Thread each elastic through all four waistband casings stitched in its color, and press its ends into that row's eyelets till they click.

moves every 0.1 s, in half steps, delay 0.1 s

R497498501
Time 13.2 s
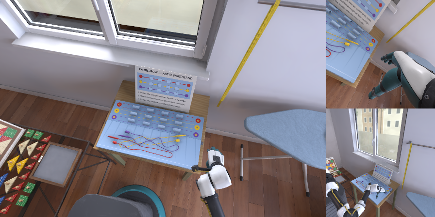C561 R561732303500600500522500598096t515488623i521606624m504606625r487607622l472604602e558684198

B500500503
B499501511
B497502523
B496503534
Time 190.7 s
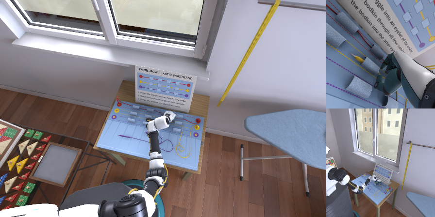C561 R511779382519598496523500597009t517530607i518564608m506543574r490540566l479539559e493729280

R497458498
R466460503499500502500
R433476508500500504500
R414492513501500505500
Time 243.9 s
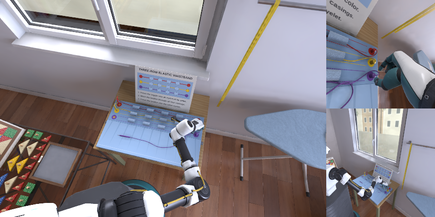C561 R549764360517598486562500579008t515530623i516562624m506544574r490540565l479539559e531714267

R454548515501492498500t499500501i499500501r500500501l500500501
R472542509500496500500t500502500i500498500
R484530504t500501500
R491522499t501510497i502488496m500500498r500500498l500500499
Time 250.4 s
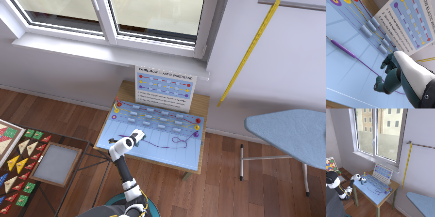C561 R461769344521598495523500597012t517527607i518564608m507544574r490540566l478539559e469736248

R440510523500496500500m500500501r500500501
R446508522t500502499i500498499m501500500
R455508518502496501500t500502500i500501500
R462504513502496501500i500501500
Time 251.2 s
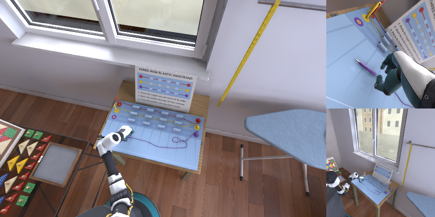C561 R442773353522597496518500598009t517530607i518564608m506544574r490540566l478539559e451733255

hold
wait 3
R502496497
hold
hold
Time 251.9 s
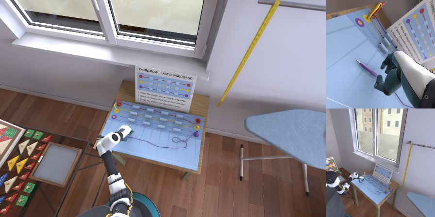C561 R442773353522597496518500598009t517530607i518564608m506544574r490540566l478539559e452733255

R499496497
hold
R499498497
R499508497500502500500
R499518497500504500500
R499522497
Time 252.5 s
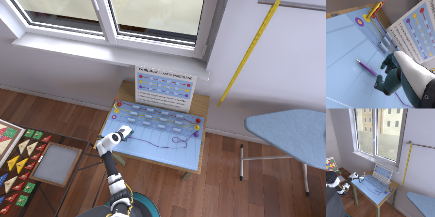C561 R442775352522597496519500598009t517530607i518564608m506544574r490540566l478539559e451733255

R499522497
R499518497
R498512499t500505500i500495500
R498506499
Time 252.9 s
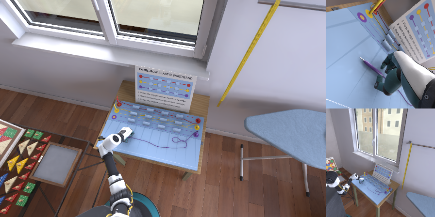C561 R442779352522597495520500598009t517530607i518564608m506544574r490540566l478539559e452733254

Ri501495500
Ri501495500
Ri501495500
Rt500501500i500495500
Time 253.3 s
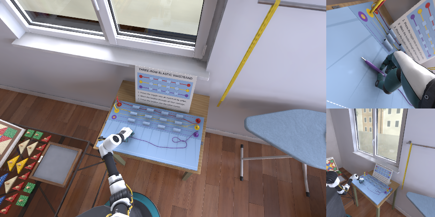C561 R442780353522597496520500598001t517535607i519558608m506544574r490540566l478539559e452733254

Rt501500499i500498499
Rt501506496i501494496m500500498r500500498l501500498
Rt502511493i502490493m500500497r500500497
Rt501512493i502489493m500500497r500500497l501500497
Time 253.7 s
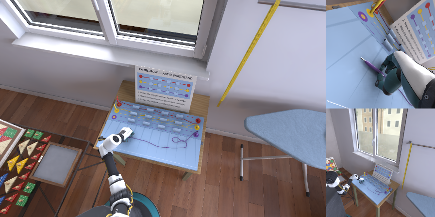C561 R442780352522597496520500598000t517535606i519556607m506544573r490540565l479539558e452733254

Rt501512494i502489494m500500497r500500497
R499494497t501507497i501493497m500500497r500500497l501500498
R499490497t501507497i498492496m500500497r500500497l500500498
R499480497t501504499i497495497m500500497r500500497l500500498
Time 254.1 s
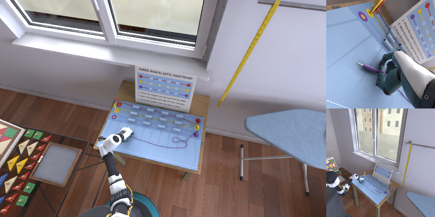C561 R442780352522597496520500598000t517537605i523555608m506544569r490540562l479539556e452733254

R498468499t502504498m501500497r500500497l500500498
R499458497m500500497r500501497l500501498
R499452497m500500497l500501498
R499466497
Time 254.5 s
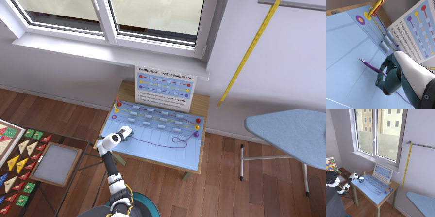C561 R442775352522597496520500598000t518536606i519555608m507544565r491540558l479540553e451733254

Rm500501498r499501499l500501499
hold
hold
R508492498501504503500t500505498r500502499l500501499
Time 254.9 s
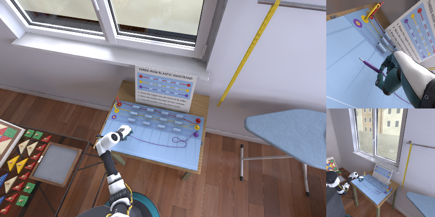C561 R442771352522597496520500598000t518536606i519555608m506545563r490541557l478541551e451733255

R520486498501508503500
R540480495501512503500
R560478493501514505500
R579478490501516505500
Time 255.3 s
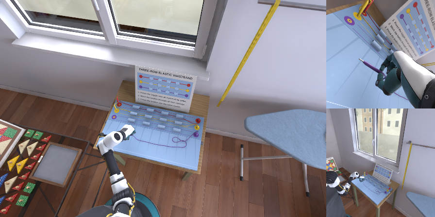C561 R448768352520598495526500596000t517536606i519555608m506545562r490543556l478542551e454733255

R595480488501518503500
R604484488500516500500
R606490488500514500500
R609492487501514498500
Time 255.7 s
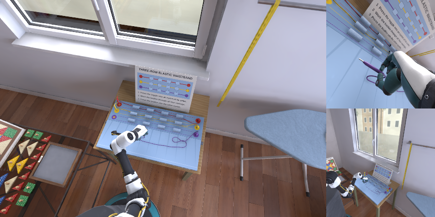C561 R472765349517598493539500592000t517536606i519555608m506545562r490543556l478542551e478733255

R606492488499514497500
R608494488499512497500
R610494489499512497500
R608496488498512499500i501494496
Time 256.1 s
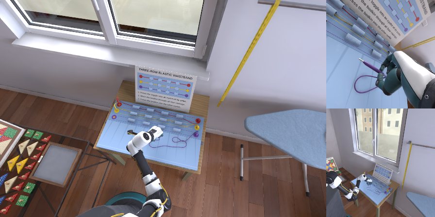C561 R496765347517598491548500588000t517536606i519555608m506545562r490543556l478542551e501726253

R608498488498510499500
R608498488501510498500
R607500490501510498500
R606504492499510497500
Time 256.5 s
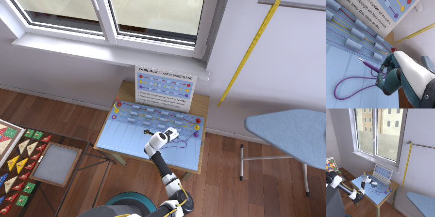C561 R517765345517598490554500584000t517536606i519555608m506545562r490543556l478542551e519715252

R602508492499510497500
R595514495
R587520502500504500500
R572526511500500500500i502493495
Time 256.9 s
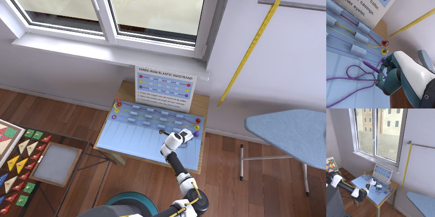C561 R541769344517598488559500581000t517536606i519555608m506545562r490543556l478542551e532698253

R553528524501494498500t501507498i502492495
R536526530499490497500t501508497i502490494
R521520531499490497500t501509496i501489493
R509514524499490497500t501511495i501488492
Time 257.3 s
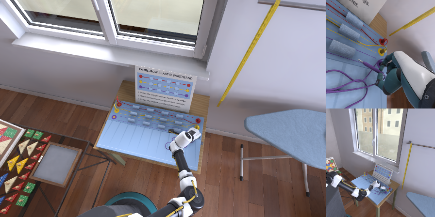C561 R550775349518598488555500584000t517536606i520555608m506545562r490543556l478542551e528703255

R503508515t501512494i501487490
Rt502510496i500489492
R497498501501498498500t502505498i500492494
R499496497t502504499i501494496
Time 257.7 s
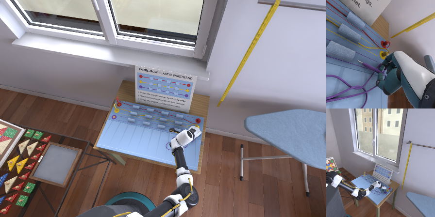C561 R551777352519597488552500586000t517536606i519555608m506545562r490543556l478542551e523707258

R499496497t501504499
hold
Rt500505498
R496498502502498504500
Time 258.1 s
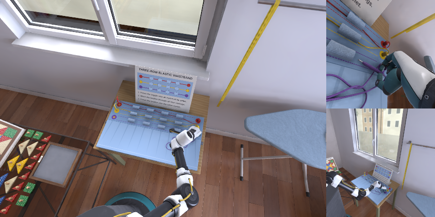C561 R551777352520597488551500586000t518535607i520555608m506545562r490543556l478542551e523707258

R490502510506492513500
R485502514505488515500
R478502515504486509500
R468502519503484506500
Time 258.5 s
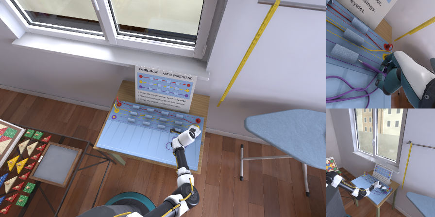C561 R548778355513599493544501590000t517535606i520555608m506545562r490543556l478542551e523707259

R461504524502480508500
R458502524502478508500
R459500518501482505500
R458500513502484504500
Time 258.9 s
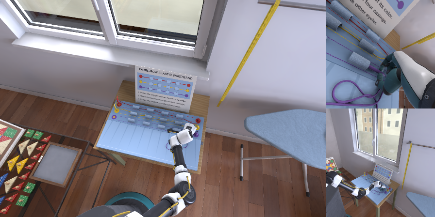C561 R541779360509600496532501595000t517535606i520555608m506545562r490543556l478542551e521708261

R458500513504484505500
R469500510505488503500t500502499i500497498
R485496503502494501500t501500500i500499500
Rt500498500i500502500
